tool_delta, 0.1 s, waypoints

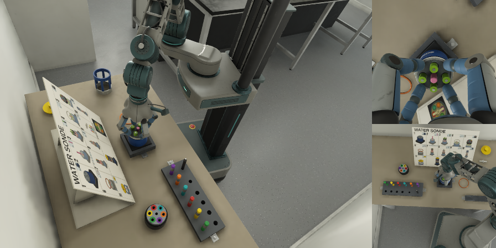R -68 723 563, 0 100 0, -85 0 -52, 54, tips 0 -36 156, 36 0 157, 0 37 156, -37 0 156. Camera 819, 13 76 64, 99 -16 0

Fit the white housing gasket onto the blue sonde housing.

R500500500500500500485t500505498i489500497m500489497r511500497
